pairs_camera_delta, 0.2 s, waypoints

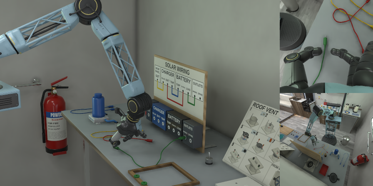R -89 232 2035, -32 67 67, 72 -29 63, 24, tips 0 -25 157, 30 125 157, 0 23 160, -30 125 157. Camera 780, 0 -97 -25

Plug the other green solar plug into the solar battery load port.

position x=-6 y=+4 z=+8 grip=-1 thumb thumb_x=+0 thumb_y=+0 thumb_z=+0 index index_x=+0 index_y=+0 index_z=+0 middle middle_x=+0 middle_y=+0 middle_z=+0 ring ring_x=+0 ring_y=+0 ring_z=+0
